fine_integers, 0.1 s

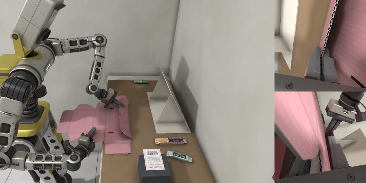R 321 -105 12, 35 94 0, 0 0 100, 30. L 472 96 40, 82 0 -58, -58 0 -82, 3. Base. Camera 432 -978 808, 10 85 -52, 99 -9 6
32134,-10490,1192,3663,20229,20276,3006,47177,9568,4040,-16465,16424,-8537,266,0,0,0

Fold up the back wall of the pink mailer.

32138,-10467,1191,3675,20248,20264,2306,47285,9832,3800,-16417,16414,-8541,36,-11,1,-3
